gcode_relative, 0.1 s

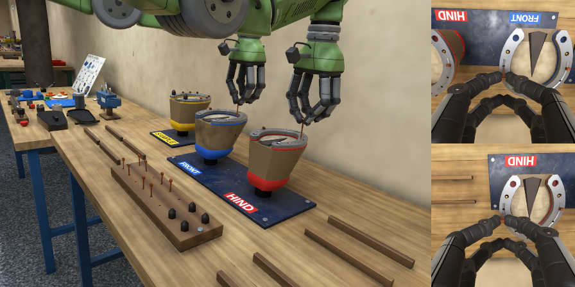R 588 -161 201, 0 0 -100, 0 100 0, 1, tips 18 -9 147, 18 8 146, -18 5 145, -18 -6 145. L 589 44 200, 0 0 -100, 0 100 0, 1, tips 18 9 146, 18 -8 146, -18 -5 146, -18 6 145. Base. Camera 58 -527 346, 58 74 -33, 80 -60 6

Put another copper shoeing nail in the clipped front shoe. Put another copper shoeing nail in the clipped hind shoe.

T1 G91 G1 X-1.3 Y0.8 Z-1.1 A0.0 B0.0 C0.0 S0.0
T2 G91 G1 X0.0 Y0.0 Z0.0 A0.0 B0.0 C0.0 S0.0
